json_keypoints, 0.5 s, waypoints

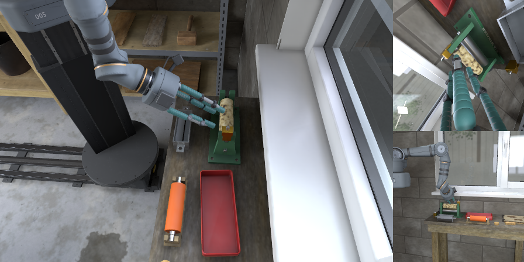R 531 253 146, 51 65 -56, -35 -44 -83, 43. Camera 885 -26 702, -49 30 -82, 56 83 -2
{"arm": {"points": [469.9, 174.6, 213.1, 541.8, 267.0, 171.9, 519.7, 239.1, 119.5]}}

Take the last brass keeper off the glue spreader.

{"arm": {"points": [515.1, 160.4, 230.5, 587.6, 252.5, 189.8, 565.6, 224.8, 137.2]}}
